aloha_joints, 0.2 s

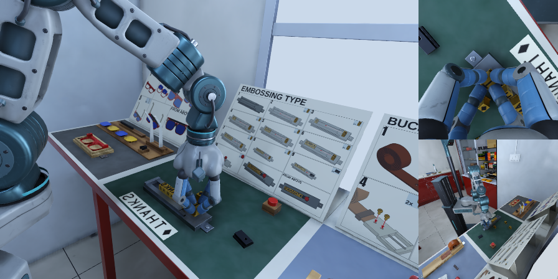R joints 16 54 14 118 0 48 -116, 332 -362 47, 0 0 -100, 70 71 0, 11, tips 0 -15 156, 17 0 156, 0 14 156, -16 0 156. Torso joints 537. Base. Camera -135 -365 401, 93 -3 -38, 0 -100 7
[0.282, 0.945, 0.250, 2.057, 0.001, 0.839, -2.017, 0.07, 0.000, -0.015, 0.156, 0.017, 0.000, 0.156, 0.000, 0.014, 0.156, -0.016, 0.000, 0.156, 0.537, 0.000, 0.000, 0.000]

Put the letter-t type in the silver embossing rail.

[0.270, 0.942, 0.261, 2.066, 0.001, 0.819, -2.004, 0.00, 0.000, -0.006, 0.152, 0.003, 0.000, 0.149, 0.000, -0.001, 0.148, -0.002, 0.000, 0.149, 0.538, 0.000, 0.000, 0.000]
